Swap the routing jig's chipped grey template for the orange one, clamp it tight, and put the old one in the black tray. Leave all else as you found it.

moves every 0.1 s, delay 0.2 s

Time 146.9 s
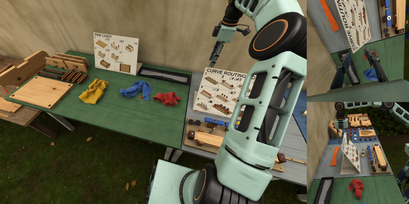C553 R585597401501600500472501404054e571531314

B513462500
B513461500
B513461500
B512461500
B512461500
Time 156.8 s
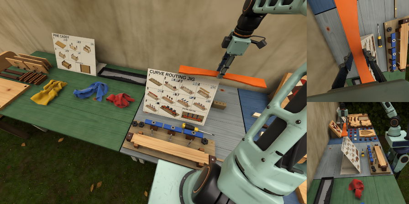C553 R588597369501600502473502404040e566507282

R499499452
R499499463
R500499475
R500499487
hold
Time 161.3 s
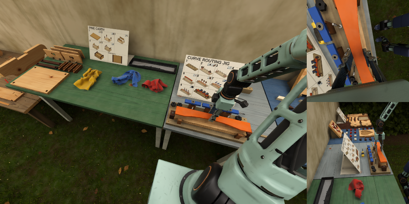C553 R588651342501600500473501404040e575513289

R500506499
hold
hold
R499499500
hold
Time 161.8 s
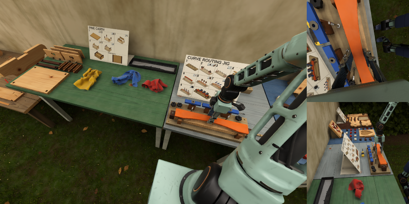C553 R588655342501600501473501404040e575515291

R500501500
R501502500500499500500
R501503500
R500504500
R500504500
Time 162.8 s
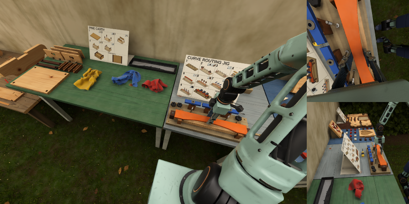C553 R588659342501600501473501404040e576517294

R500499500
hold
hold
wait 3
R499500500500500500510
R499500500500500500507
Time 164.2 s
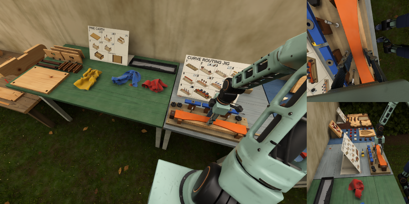C553 R588659342501600501473501404047e576517294

R500481500
R500475501
R497474505
R492478512
R485487523
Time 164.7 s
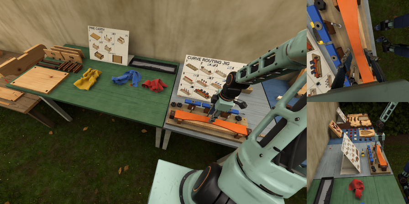C553 R587648342501600501473501404047e572512288

R479495534
R474500540
R472501542
R474500539e496514524
R478500533
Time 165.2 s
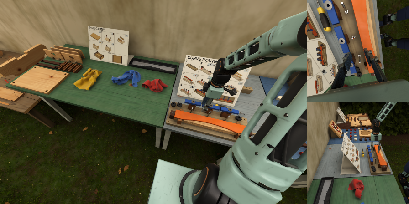C553 R575645360501600500473500404047e568515297

R486502523
R492504513
R497503505
hold
hold
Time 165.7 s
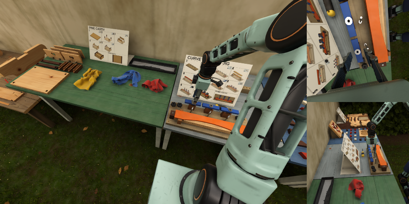C553 R568646371501600500473500404047e567520304

hold
R500506501500500500493
R499513501
R499515501
R500512500
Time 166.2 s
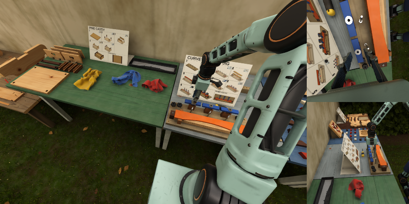C553 R568649372501600500473501404040e567522306

R500510499
R500509500
R500505500
hold
hold
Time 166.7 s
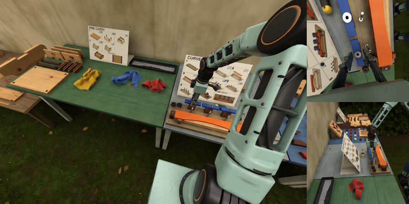C553 R568654372501600500473501404040e567524308

hold
R500500500500500500474
hold
hold
hold
hold
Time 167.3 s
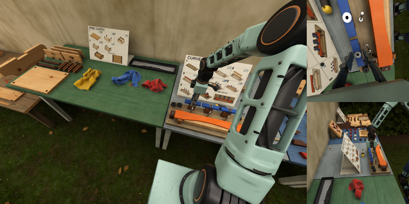C553 R568654372501600501473501404026e567524308

hold
hold
hold
R500492500
R500485500500499500500
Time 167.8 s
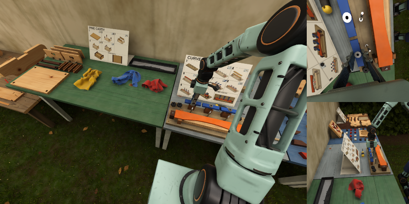C553 R568654372501600501473501404025e567524308

R500483498500493500500
R499486496500484500500
R499491493499471500500
R499497490499461500500e515499491
R498500490500456501500
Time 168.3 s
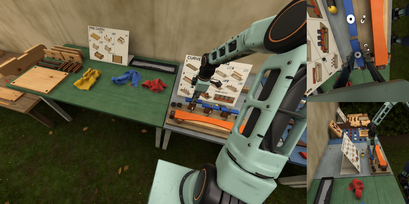C553 R568647370501600501491501400025e568520303

R498501489500453501500
R498500488500452500500
R498500488500452500500
R498500490499456500500e515502492
R498501491499463500500e514503494
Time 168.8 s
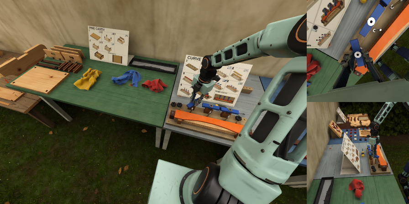C553 R567647365501600501563500423025e574520299

R499505494500475500500e510504497
R499507497500486500500
R499506499
hold
R500500499500500500500
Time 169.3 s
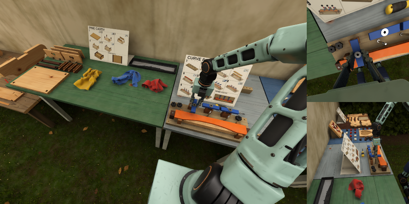C553 R566649361501600500596499472025e580521297

hold
R500500500
R499502501500499500500
R499504501
R500505501
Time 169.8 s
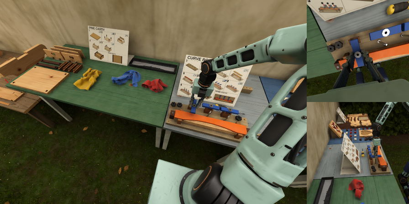C553 R566649361501600500596499472025e580521297

R500505500
R500505500
R500505500
R500504500
R500504500
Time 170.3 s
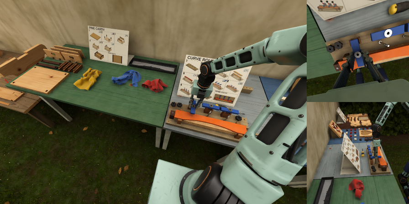C553 R566652361501600500596499473025e581523299

R500505500
R500506500
R500505500
R500505500
R500505499
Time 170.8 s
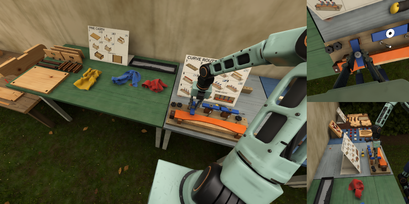C553 R566655361501600500596499473025e581524300

R500504500
R500502500
hold
hold
R500501500500500500521
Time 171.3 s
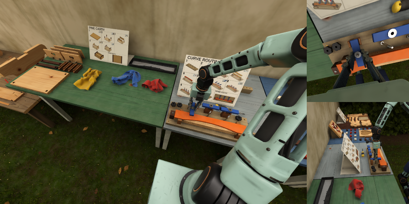C553 R566657361501600500596499473025e581525301

hold
hold
hold
hold
hold
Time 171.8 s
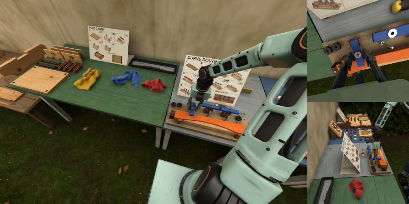C553 R566657361501600500596499473046e581525301

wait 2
R500491500
R500481500500499500500
R498471502500493500500
R495468505500486500500
R490477509500474500500
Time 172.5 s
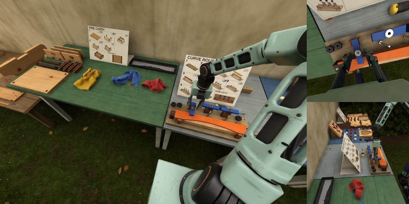C553 R565649361501600501597499478046e580521297

R486490513499462500500e510509505
R484498516499455500500e514516512
R483500517500452500500e512518514
R481500516500450500500e509519514
R481501516500451500500e508519515
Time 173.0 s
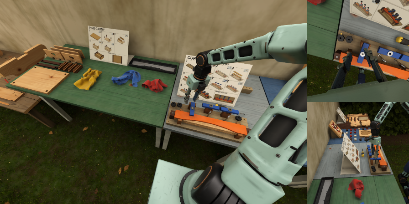C553 R558643368501600500588499547046e584526300

R484505515500456500500e507520516
R486512513501462500500
R490522508501474500500
R494529505500486500500
R499528502
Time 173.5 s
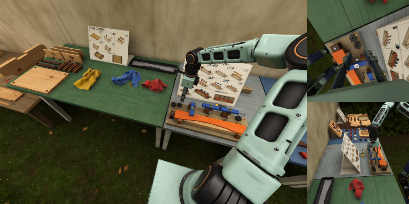C553 R550647375501600501535499594046e587535307

R500522500
R500511500
hold
R500500500
hold
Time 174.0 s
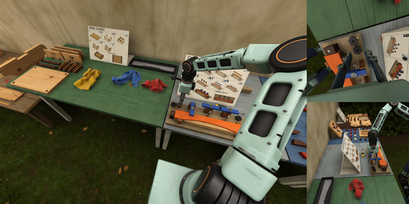C553 R549658376501600500528499596046e587542313

R500501500
R499509500
R498517500500499500500
R499518500e503512506
R500515500
R501514500
R500512500
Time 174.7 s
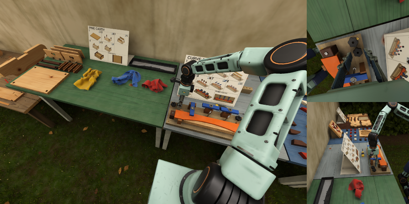C553 R549664376502600500527499596046e588545315

R500507500
hold
hold
R500500500500500500478
hold
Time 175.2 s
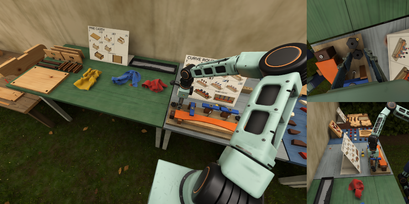C553 R549669376501600500527499596046e588548317

hold
hold
hold
hold
hold
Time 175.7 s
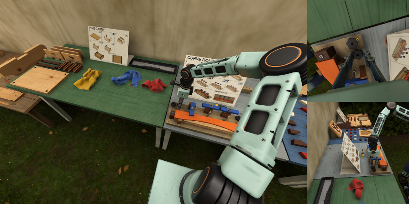C553 R549669376501600500527499596035e588548317

hold
R500495500
R500490500
R500484500
R500477500
R500464500500499501500
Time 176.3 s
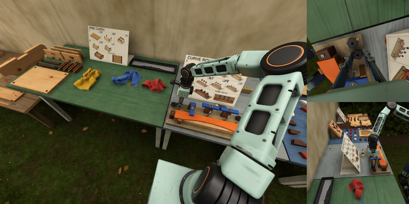C553 R549667376501600500527499596035e588547316

R501454498500496500500e503479482
R505459495500487500500
R509472492499475500500
R514486489499462500500
R517496486499454500500
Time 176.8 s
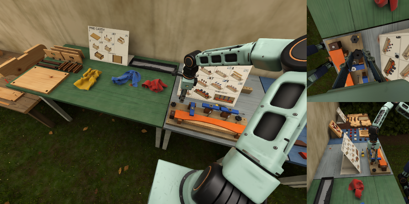C553 R551646375501600501513499599035e590537306

R518500485500451500500e525510484
R517500485500451500500e525512483
R518500484500450500500e523512483
R517501485500451500500e522512483
R515502487499456500500e519512486
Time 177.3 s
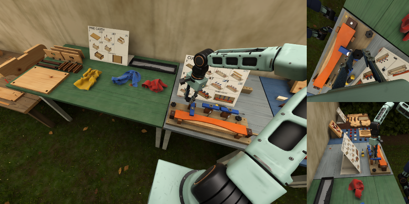C553 R559644368501600501439500579035e600540299

R512505490500465500500e514511490
R508511494500478500500e509510495
R504515497500489500500e505509501
R501511499e502506503
hold
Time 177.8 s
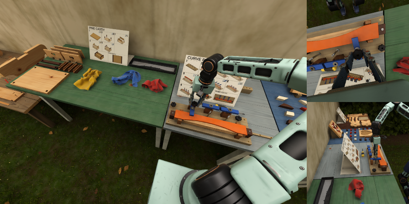C553 R566646361501600500402501519035e610546292

hold
hold
hold
R500502500
R499505500
R499506500
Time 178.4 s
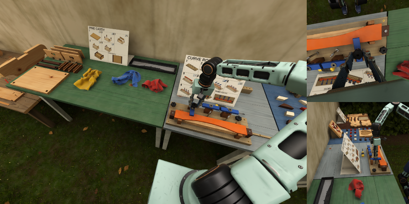C553 R566649361501600500401501516035e610548292

R500505500
R500503500
hold
hold
R500501500500506500500
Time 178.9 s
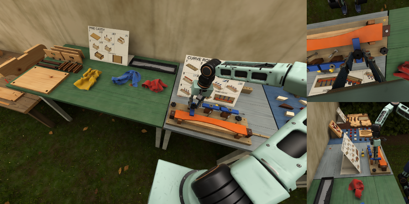C553 R566652361501600500401501516035e610548293

R500501500500515500500
R500501500500533500500e494492501
R500501500500550500500
R500501500500557500500e488484501
R500501500500559500500
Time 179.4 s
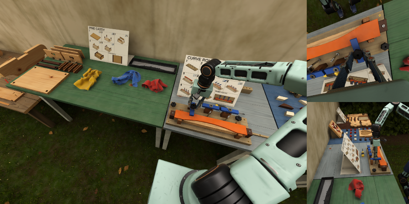C553 R566652361501600500409501541035e609546294

R500501500500558500500
R500501500500558500500e486484503
R500501500500558500500
R500501500500558500500
R500501500500558500500e483485503
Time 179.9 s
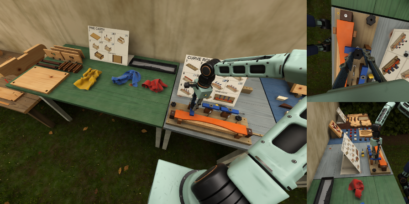C553 R566652361501600500506499600035e599535295

R500501500500559500500
R500501501500559500500
R500501501500559500500e481487503
R501501501500558500500
R501501501500558500500
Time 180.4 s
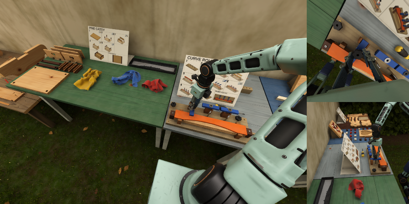C553 R566651361501600500592499539035e589527297

R501501501500559500500
R501501501500558500500e481491503
R501501501500558500500
R501501501500558500500
R501501501500558500500e482493504
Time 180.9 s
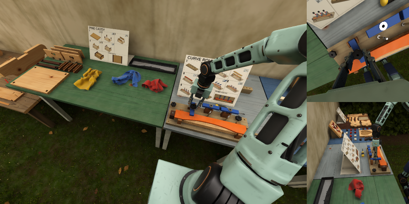C553 R566651361501600500582499443035e579522299

R501501500500558500500
R501501500500558500500
R501501500500558499500e482496503
R501501500500558499500
R501501500500554500500
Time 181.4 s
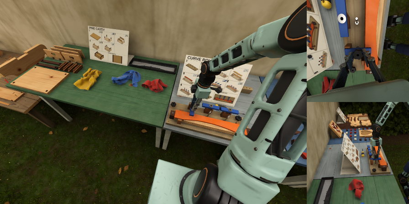C553 R566651361500600500474500403035e567518301

R501501500500533499500
R501501500500511499500
hold
hold
R500500500500500500500
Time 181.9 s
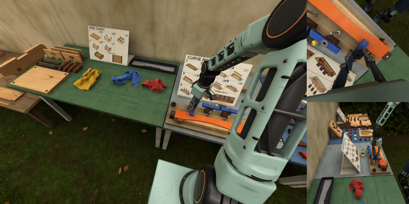C553 R566651361500600501422501438035e562517302

hold
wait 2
R501500500500493500511
R501501500500484500500
R501501500500467499500
R500500500500450500500
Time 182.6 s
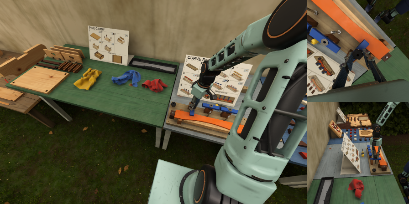C553 R566651361500600501429501429041e563517302

R500500500500442500500
R500500500500442500500e521505496
R499500499500442500500
R500500500500441500500
R500500500500442500500e521508496
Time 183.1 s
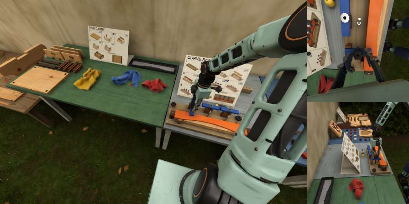C553 R566651361501600501526500403046e572519300

R500500500500441500500
R501501500500442500500
R500501500500442500500e522511497
R500500500500442500500
R500500500500441500500
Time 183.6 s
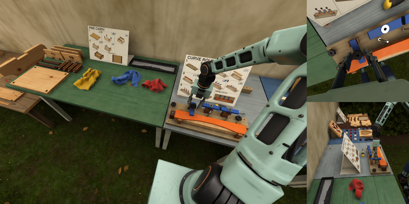C553 R566651361501600501598499480046e583524298

R499500500500442500500e521514497
R500501500500442500500
R501501500500441500500
R500500499500441500500e520517497
R500500500500442500500
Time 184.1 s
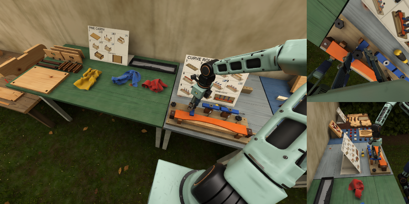C553 R566652361501600501569499573046e592529296

R500500500500442500500
R500500500500441499500e517518498
R500500500500441499500
R500501500500441500500
R500501500500442500500e514518498
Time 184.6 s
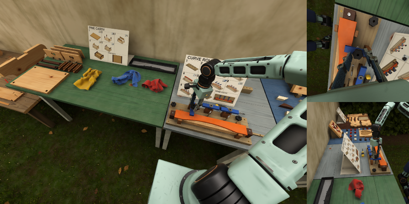C553 R566652361501600500465500594046e603538294

R499500500500442500500
R500500500500446500500
R500500500500466500500e508511498
R500500500500488500500
hold
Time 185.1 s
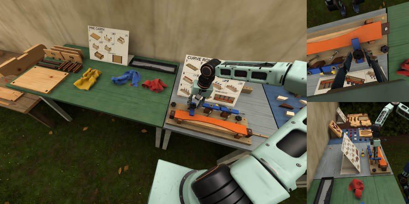C553 R566652361501600500401501514046e610548293

hold
R500500500500507500474
R500500500500516500500
R500500500500533500500
R501500500500550500500e491486501
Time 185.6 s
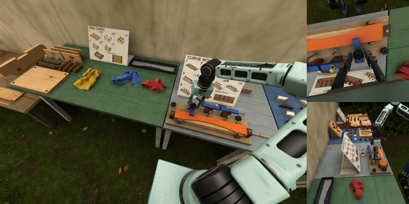C553 R566652361501600500403501524036e610548294

R501500500500558500500
R501500500500559500500
R501500500500559500500e486484502
R501500500500559500500
R501500500500559500500
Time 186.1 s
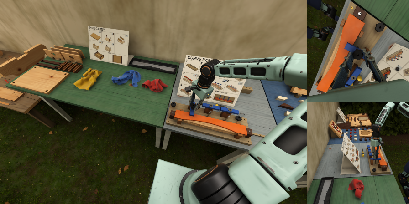C553 R566652361501600500460500592035e604540294

R501500500500559500500e483484503
R501500500500559500500
R501500500500558500500
R501500500500558500500e481486504
R501500500500559500500
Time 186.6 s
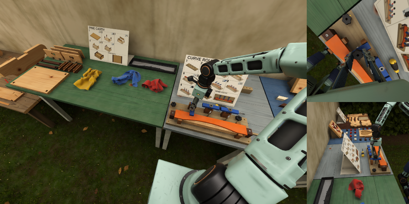C553 R566652361501600501573499568035e593530296

R501500500500559500500
R501500500499559500500e480489504
R501500500500559500500
R501500500500558500500
R501500500500559500500e481492504
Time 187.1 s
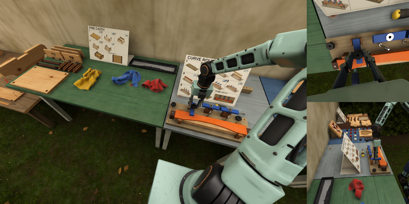C553 R566652361501600500597499474035e584524298

R501500500500558500500
R501500500500558500500
R501500500500558500500e481494503
R501500500500559500500
R501500500500558500500
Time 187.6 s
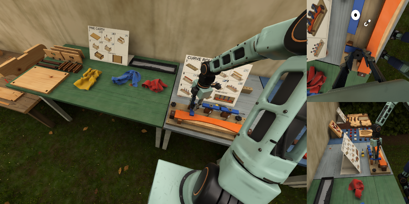C553 R566651361501600500508500400035e571519300

R501500500500559499500e482496504
R501500500500555499500
R501500500500533500500
R501500500500511500500
hold
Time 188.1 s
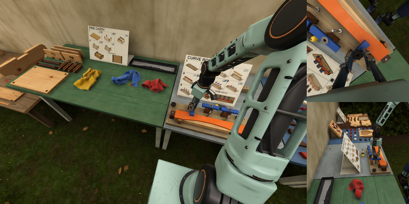C553 R566651361500600501423501436035e562517302

hold
R501500500500493500511
R501500500500484500500
R501500500500466500500
R499501500500449500500
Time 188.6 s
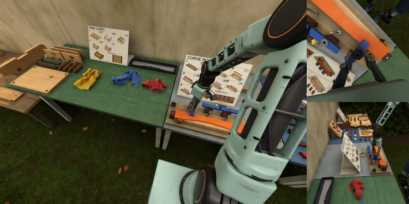C553 R566651361500600501429501430044e563517302

R499500500500443500500e519505497
R500500500500442500500
R500500500500442500500
R499500500500441500500e521507496
R500500500500441500500
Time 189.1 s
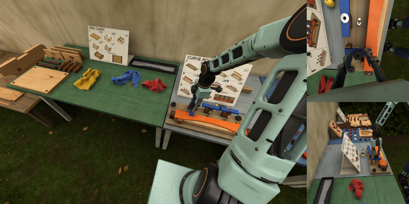C553 R566652361501600500525500403046e572519300

R501501499500442500500
R500500500500442500500e521509496
R499500500500441500500
R500500500500441500500
R500501500500442500500e522513496
